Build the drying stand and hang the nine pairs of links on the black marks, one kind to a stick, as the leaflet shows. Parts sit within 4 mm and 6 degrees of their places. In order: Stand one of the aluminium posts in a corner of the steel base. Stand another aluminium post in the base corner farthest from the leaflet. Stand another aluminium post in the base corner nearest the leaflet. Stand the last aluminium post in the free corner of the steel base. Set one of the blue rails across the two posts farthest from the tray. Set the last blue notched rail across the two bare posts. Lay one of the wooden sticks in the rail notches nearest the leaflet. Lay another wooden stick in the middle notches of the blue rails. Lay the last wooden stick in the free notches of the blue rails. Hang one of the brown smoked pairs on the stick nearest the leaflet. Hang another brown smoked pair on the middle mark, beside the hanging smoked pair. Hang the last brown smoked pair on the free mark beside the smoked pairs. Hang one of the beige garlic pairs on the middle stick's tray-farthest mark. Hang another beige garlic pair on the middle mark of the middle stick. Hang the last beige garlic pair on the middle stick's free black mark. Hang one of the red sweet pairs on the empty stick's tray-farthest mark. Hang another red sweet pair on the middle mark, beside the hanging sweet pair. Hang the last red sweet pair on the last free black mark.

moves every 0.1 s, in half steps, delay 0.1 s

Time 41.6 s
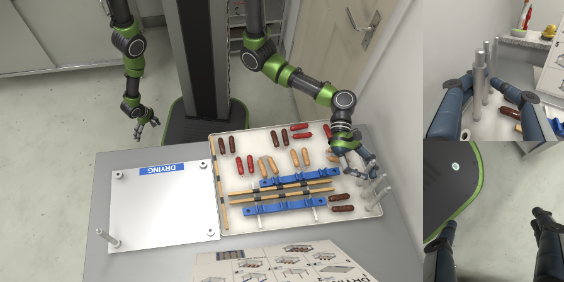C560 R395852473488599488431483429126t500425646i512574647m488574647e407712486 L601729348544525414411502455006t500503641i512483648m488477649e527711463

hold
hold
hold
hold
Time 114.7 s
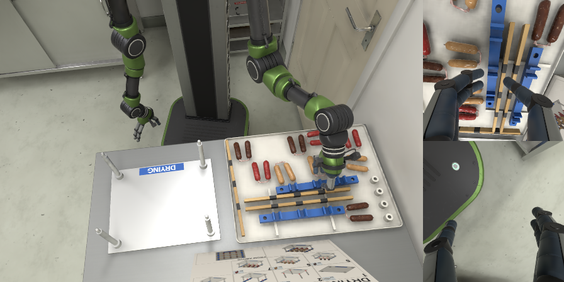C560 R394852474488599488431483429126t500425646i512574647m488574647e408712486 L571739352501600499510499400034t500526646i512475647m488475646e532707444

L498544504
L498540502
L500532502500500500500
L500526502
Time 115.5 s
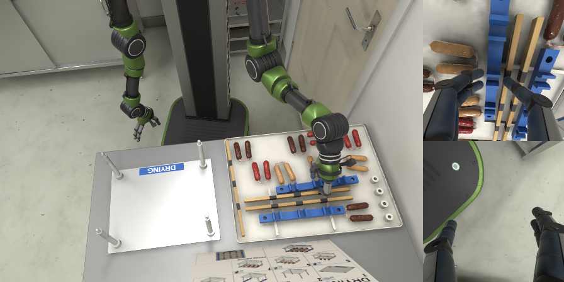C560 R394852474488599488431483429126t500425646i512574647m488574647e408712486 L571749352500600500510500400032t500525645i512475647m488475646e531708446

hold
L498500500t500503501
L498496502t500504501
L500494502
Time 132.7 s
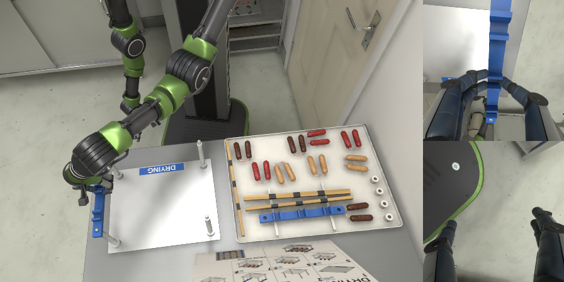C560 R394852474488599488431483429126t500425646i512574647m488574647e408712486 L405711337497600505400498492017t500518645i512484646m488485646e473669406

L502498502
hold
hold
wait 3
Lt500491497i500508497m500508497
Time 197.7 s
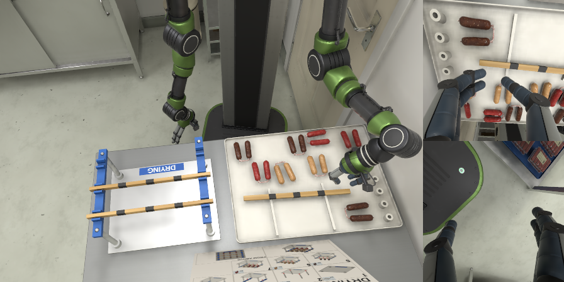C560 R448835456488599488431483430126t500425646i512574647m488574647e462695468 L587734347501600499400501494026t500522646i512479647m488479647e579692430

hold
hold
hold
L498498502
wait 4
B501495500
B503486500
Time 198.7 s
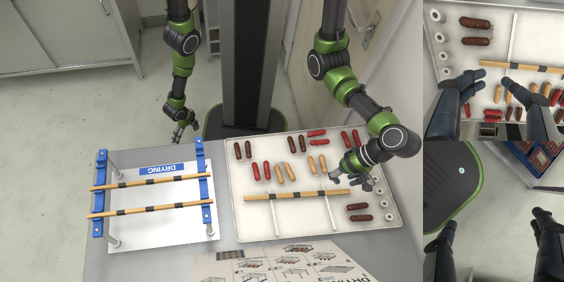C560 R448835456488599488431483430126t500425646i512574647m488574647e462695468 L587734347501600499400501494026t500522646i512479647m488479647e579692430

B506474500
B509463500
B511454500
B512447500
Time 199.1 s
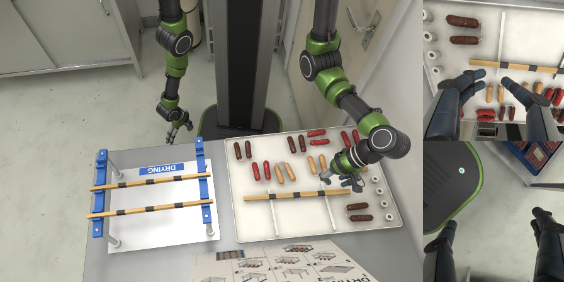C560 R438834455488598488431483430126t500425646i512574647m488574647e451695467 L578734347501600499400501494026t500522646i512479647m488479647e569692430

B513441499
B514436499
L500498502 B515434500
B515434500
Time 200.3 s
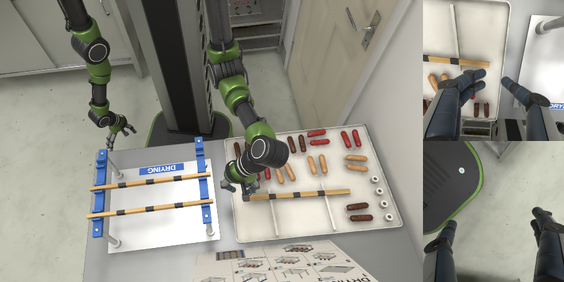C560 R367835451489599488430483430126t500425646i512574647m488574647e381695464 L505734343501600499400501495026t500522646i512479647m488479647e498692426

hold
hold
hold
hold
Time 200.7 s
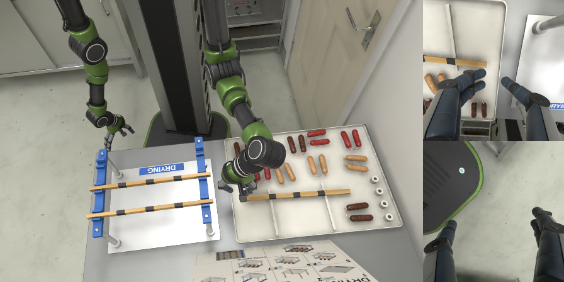C560 R366835451488599488431483430126t500425646i512574647m488574647e380695464 L504734343501600499400501495026t500522646i512479647m488479647e497692426

hold
L514492504500488500500
L534488505500476500500
L558492505500460500500
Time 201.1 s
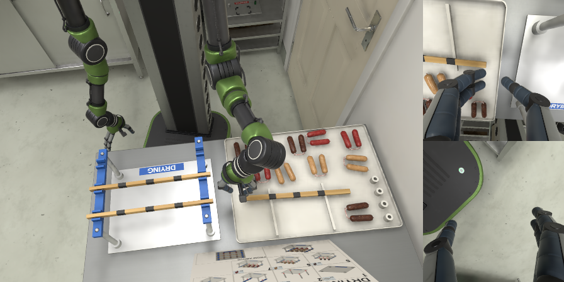C560 R366835451488599488430483430126t500425646i512574647m488574647e380695464 L505734343501600499400501493026t500522646i512479647m488479647e497692426

L570500504500448500500
L576506506500436500500
L576510506500428500500
L576512506500424500500
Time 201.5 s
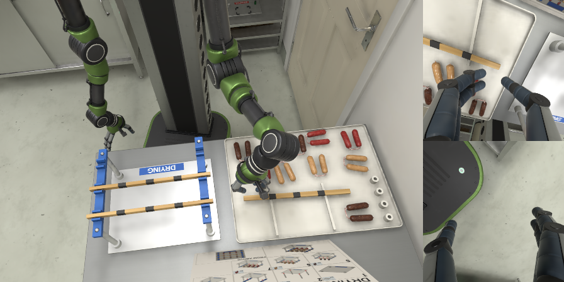C560 R366834451488599488431483430126t500425646i512574647m488574647e380695464 L516734343501600500406501465026t500522646i512479647m488479647e498692428

L574514506498422500500
L572516506498422498500
L572516506498422498500
L572516506500422498500
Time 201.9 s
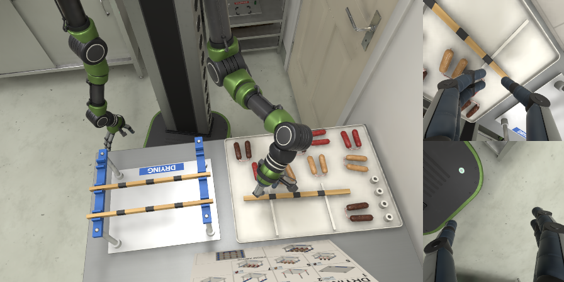C560 R366835451488599488431483430126t500425646i512574647m488574647e380695464 L527736344500600500427500431026t500522646i512479647m488479647e499693431

L572516504500424500500
L570518504500430500500
L566516505498438498500
L560516507498448498500
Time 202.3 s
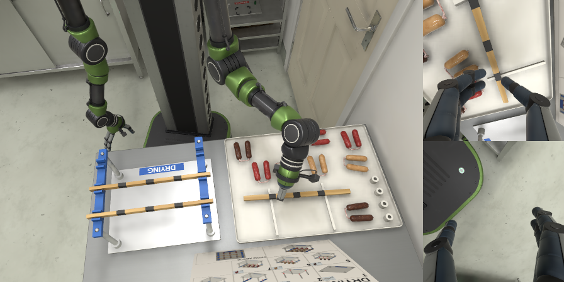C560 R366835451488599488431483430126t500425646i512574647m488574647e380695464 L540739345500600501466501406026t500522646i512479647m488479647e499693433

L554514505498456498500
L546512505500466498500
L536508505500476498500
L522504504
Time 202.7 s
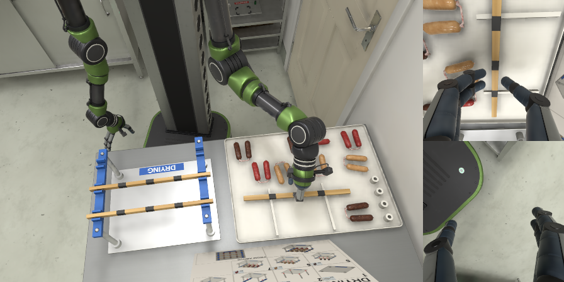C560 R366835451488599488431483430126t500425646i512574647m488574647e380695464 L550742345500600500496500400026t500522646i512479647m488479647e501693432

hold
hold
hold
L498498502500500500500
hold
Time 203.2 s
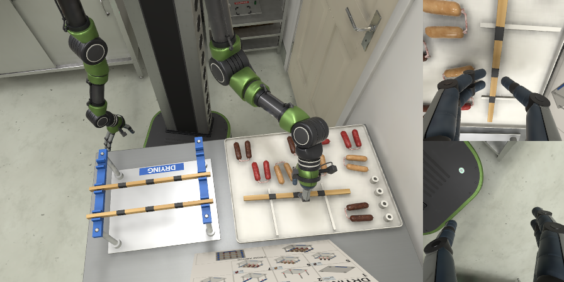C560 R366835451488599488431483430126t500425646i512574647m488574647e380695464 L554743345500600500504500400026t500522646i512479647m488479647e501693432

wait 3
L498518498
L496538496
L496550496
L496550498
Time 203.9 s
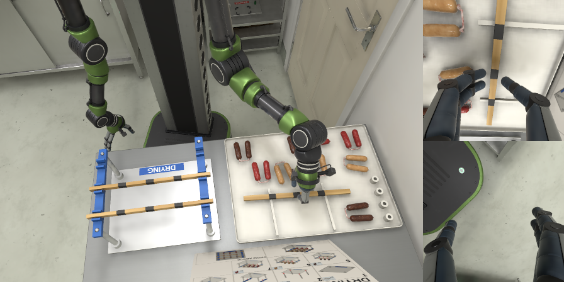C560 R366835451488599488431483430126t500425646i512574647m488574647e380695464 L554747345500600500504500400026t500522646i512479647m488479647e501693432

L498540500
L500528502
L500514502
L500506502
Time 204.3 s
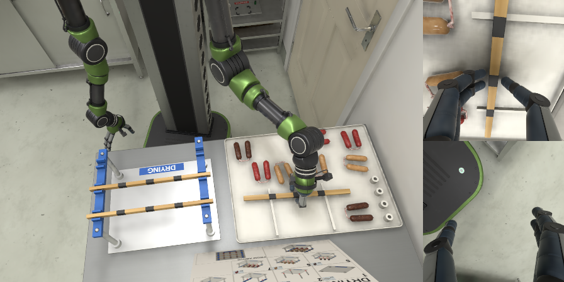C560 R366835451488599488431483430126t500425646i512574647m488574647e380695464 L553754344500600500504500400026t500522646i512479647m488479647e501693431

hold
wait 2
Lt500495500i500505500m500505500
hold
Lt500495500i500506500m500505500
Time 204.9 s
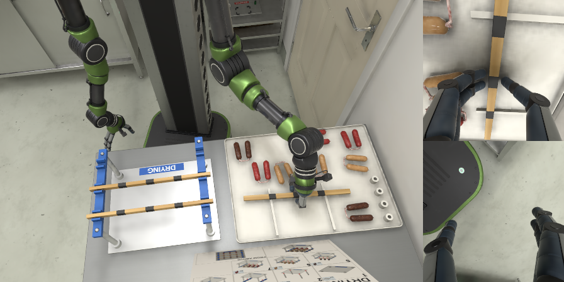C560 R366835451488599488431483430126t500425646i512574647m488574647e380695464 L553754344500600500504500400026t500522646i512479647m488479647e502693431

Lt500495500i500506500m500506500
Lt500495500i500506500m500506500
Lt500499500i500503500m500506500
Lt500496498i500503498m500503498
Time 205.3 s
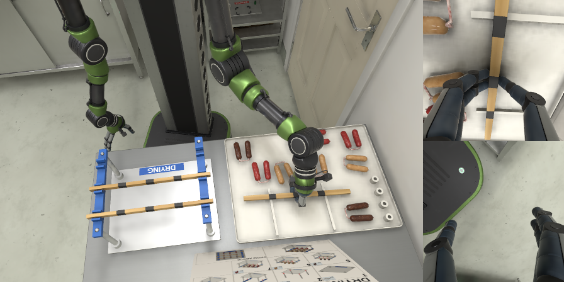C560 R366835451488599488431483430126t500425646i512574647m488574647e380695464 L553754344500600500504500400014t500516646i512485647m488485647e501693431

Lt500492496i500506497m500505497
Lt500487494i500509496m500508496
hold
L500484502t500489496
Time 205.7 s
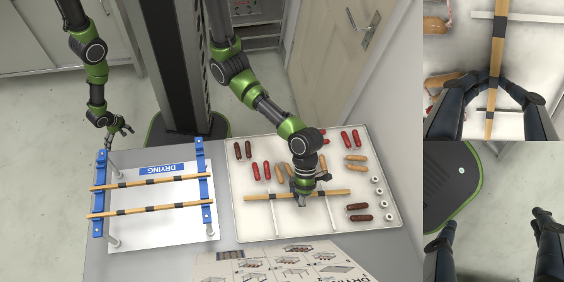C560 R366835451488599488431483430126t500425646i512574647m488574647e380695464 L553754344500600500504500400012t500515645i512486647m488486647e501693431

L498462502m500509496
L492432502504510500500
L478408504514528500500
L460394505522544498500
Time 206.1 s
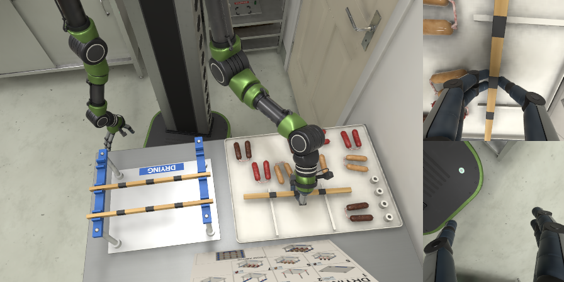C560 R366835451488599488431483430126t500425646i512574647m488574647e380695464 L553749344500600501503501400011t500514645i512486647m488486646e501693431

L440396507528554497500
L428406510530560493500
L422418512532562491500
L420426510532562489500
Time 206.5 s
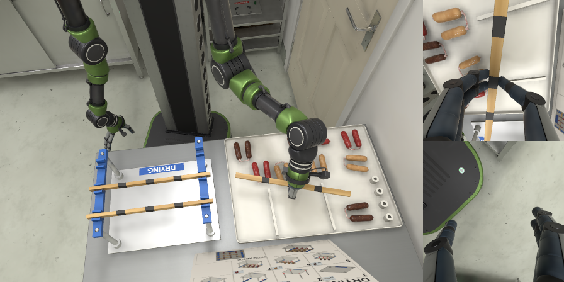C560 R366835451488599488431483430126t500425646i512574647m488574647e380695464 L545732346505599514475515404011t500514645i512486647m488486646e502692427

L418434512530562487500
L418442512528562483500
L418446512522562480500
L418450514513560476500
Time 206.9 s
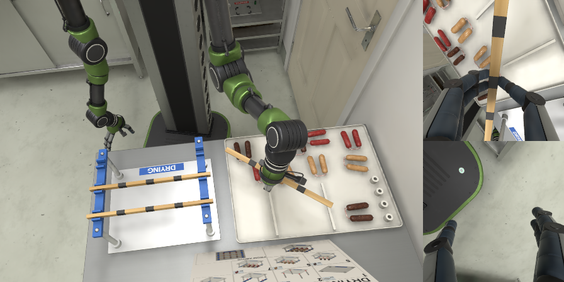C560 R366835451488599488431483430126t500425646i512574647m488574647e380695464 L531721348521594526445533424011t500514645i512486647m488486646e500691422

L418452516499558472500
L420456518491558468500
L422460520487558466500
L424464518489558464500
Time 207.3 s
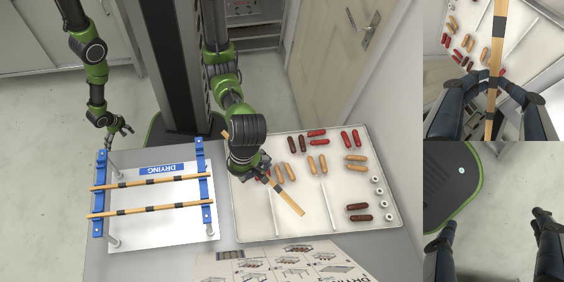C560 R366835451488599488431483430126t500425646i512574647m488574647e380695464 L518712349544588517428546448011t500514645i512486647m488486646e494692426

L426466518491558464500
L428470516495558464500
L428472516497556462500
L428472516497556462500
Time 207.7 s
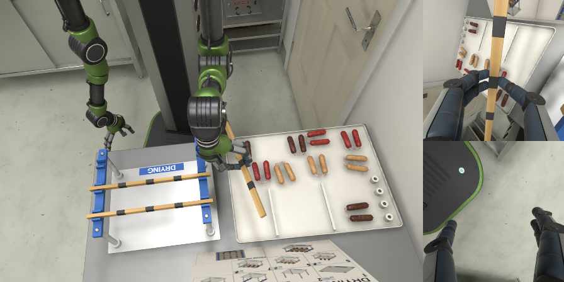C560 R366835451488599488431483430126t500425646i512574647m488574647e380695464 L506706352564576493426560471011t500514645i512486647m488486646e489694436

L428474518499556460500
L428474518499556460500
L428476518499556460500
L426476518499556462500
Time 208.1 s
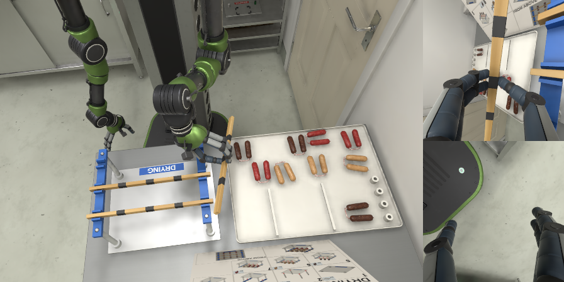C560 R366835451488599488431483430126t500425646i512574647m488574647e380695464 L493701353574559469436577494011t500514645i512486647m488486646e489694444

L422476520499556462500
L418478520499556460500
L412480520499556460500
L408482520499556462500i500510496m500509497
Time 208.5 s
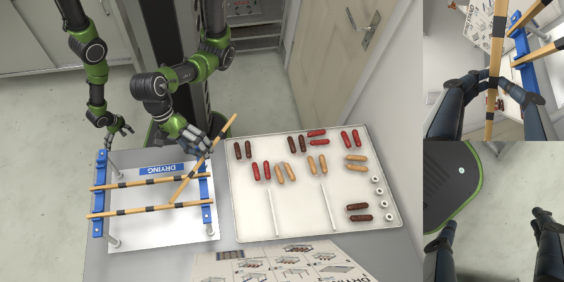C560 R366835451488599488431483430126t500425646i512574647m488574647e380695464 L480697356571542444457590512011t500514645i512486647m488486646e492694449

L404484520495556464500
L400488522489556468500
L400494522481558474500
L402504520476558483500
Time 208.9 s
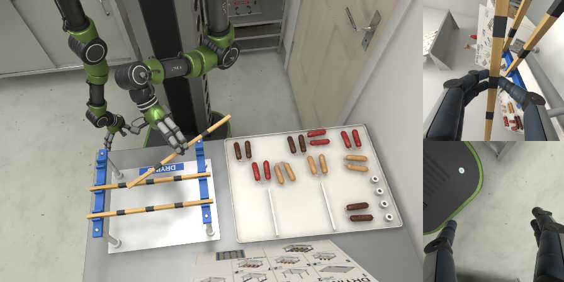C560 R366835451488599488431483430126t500425646i512574647m488574647e380695464 L463694358556526421484597520011t500514645i512486646m488486646e495694451

L408518520474556489500
L420532518476550493500
L436546513480542494500
L456552509484534496500
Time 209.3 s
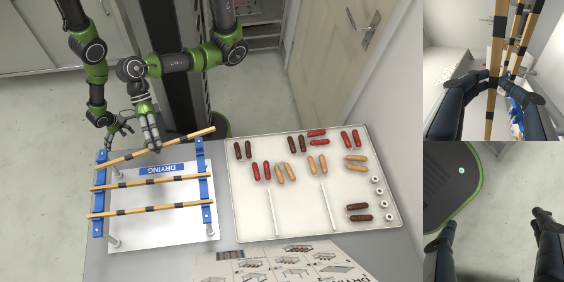C560 R366835451488599488431483430126t500425646i512574647m488574647e380695464 L446696361529509405498600508011t500514645i512486646m488486646e503693454

L476550505488526498500
L490536504492518500500
hold
L500508502
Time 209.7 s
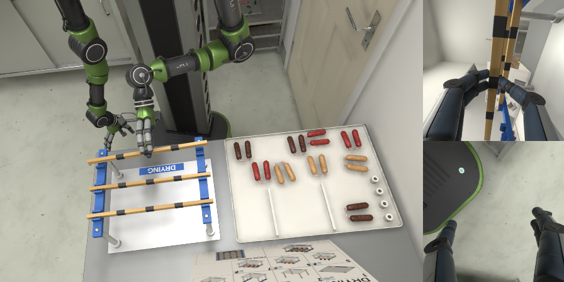C560 R366835451488599488431483430126t500425646i512574647m488574647e380695464 L439704362512500401501600500011t500514645i512486646m488486646e509692456

hold
hold
hold
hold
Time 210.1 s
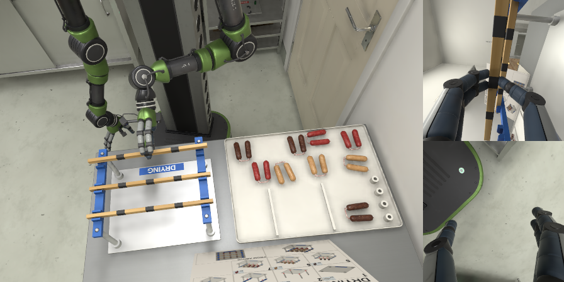C560 R366835451488599488431483430126t500425646i512574647m488574647e380695464 L439705362510500401500600500011t500514645i512486646m488486646e510692457

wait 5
L502498500
hold
hold
L502500502
hold
hold
hold
L500502502498500500500
L500506504496500500500
L500510506494502500500
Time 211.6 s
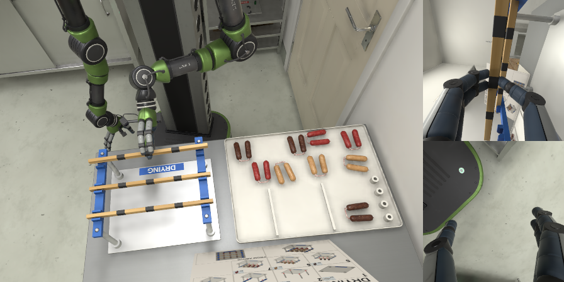C560 R366835451488599488431483430126t500425646i512574647m488574647e380695464 L440705362510500401500600500011t500514645i512486646m488486646e510692457

L500512506492502500500
L500514506492502500500
L500514504
L500514502
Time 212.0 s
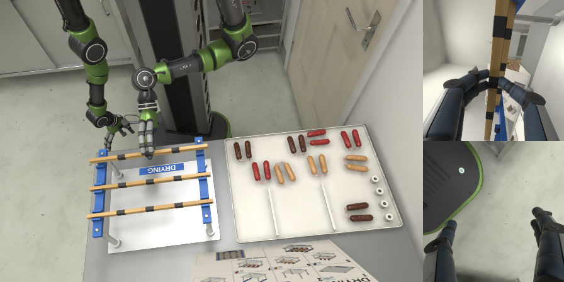C560 R366835451488599488431483430126t500425646i512574647m488574647e380695464 L439707363510496401500600496011t500514645i512486646m488486646e511692457

L500514500
L500514500
L500514502
L500512502
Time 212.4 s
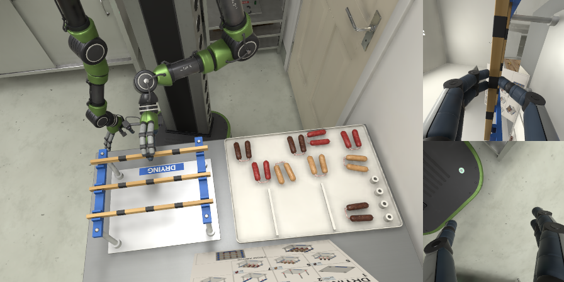C560 R366835451488599488431483430126t500425646i512574647m488574647e380695464 L439709363509495401500600495011t500514645i512486646m488486646e512692457

L500512502
L500512502
L502512502
L502508502
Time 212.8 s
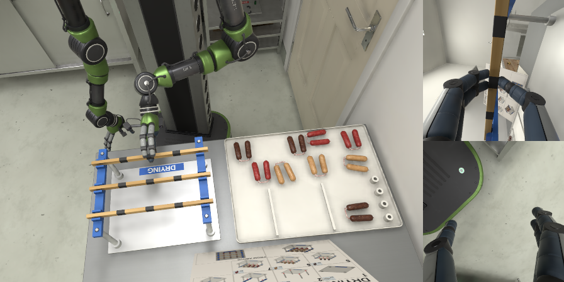C560 R366835451488599488431483430126t500425646i512574647m488574647e380695464 L439712363509495401500600495011t500514645i512486646m488486646e511692457

hold
L500498502
Lt500491497i500511496m500510496
hold
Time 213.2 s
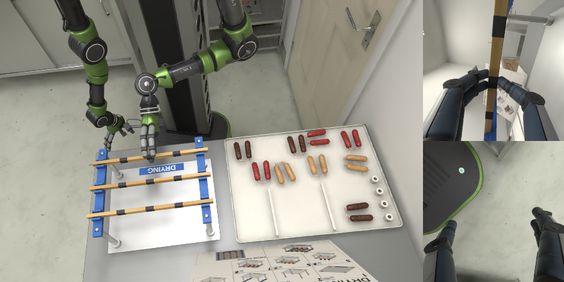C560 R366835451488599488431483430126t500425646i512574647m488574647e380694464 L439712363509494401500600494011t500514645i512486647m488486647e511692457

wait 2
L502500502
Lt500493497i500508497m500507497
Lt500497499i500503499m500502499
Lt500501500i500499500m500499500
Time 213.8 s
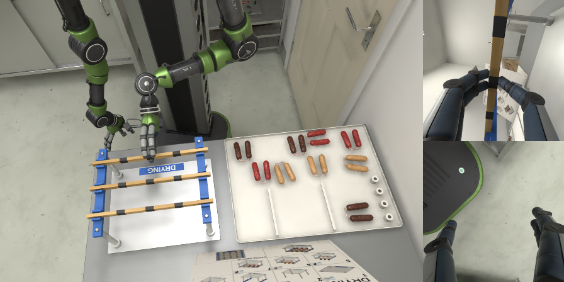C560 R366835451488599488431483430126t500425646i512574647m488574647e380695464 L439712363509495401500600495013t500515645i512486647m488485646e511692457

Lt500502500i500498500m500498500
Lt500503500i500497500m500497500
Lt500504500i500496500m500496500
Lt500512500i500489500m500489500
Lt500519500i500481500m500481500
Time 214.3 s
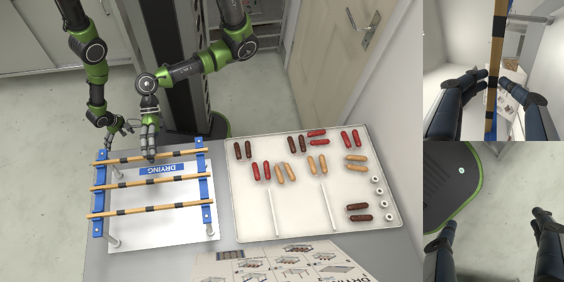C560 R366835451488599488431483430126t500425646i512574647m488574647e380695464 L439712363509495401500600495020t500519645i512482647m488482647e512692457

Lt500518500i500482500m500482500
Lt500512500
hold
hold
